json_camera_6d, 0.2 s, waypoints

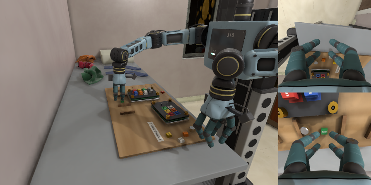R -109 23 865, -6 92 39, 20 39 -90, 23, tips 19 -20 131, 19 19 131, -19 19 131, -19 -20 131. L 215 132 480, 0 92 39, -94 14 -32, 22, tips 19 19 132, 19 -19 131, -19 -19 131, -19 19 131. Base. Camera 403, 0 -92 -39
{"right": {"position": [-0.109, 0.023, 0.865], "rotation": [0.978, -0.018, 0.208, 0.199, 0.390, -0.899], "gripper": 0.023, "thumb": [0.019, -0.020, 0.131], "index": [0.019, 0.019, 0.131], "middle": [-0.019, 0.019, 0.131], "ring": [-0.019, -0.020, 0.131]}, "left": {"position": [0.215, 0.132, 0.480], "rotation": [0.351, 0.369, -0.861, -0.937, 0.138, -0.322], "gripper": 0.022, "thumb": [0.019, 0.019, 0.132], "index": [0.019, -0.019, 0.131], "middle": [-0.019, -0.019, 0.131], "ring": [-0.019, 0.019, 0.131]}, "base": [0.000, 0.000, 0.000]}

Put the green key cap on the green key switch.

{"right": {"position": [-0.109, 0.026, 0.867], "rotation": [0.980, -0.012, 0.197, 0.186, 0.384, -0.904], "gripper": 0.023, "thumb": [0.019, -0.020, 0.131], "index": [0.019, 0.019, 0.131], "middle": [-0.019, 0.019, 0.130], "ring": [-0.019, -0.020, 0.131]}, "left": {"position": [0.215, 0.132, 0.480], "rotation": [0.351, 0.370, -0.861, -0.937, 0.138, -0.322], "gripper": 0.022, "thumb": [0.019, 0.019, 0.132], "index": [0.019, -0.019, 0.131], "middle": [-0.019, -0.019, 0.131], "ring": [-0.019, 0.018, 0.131]}, "base": [0.000, 0.000, 0.000]}
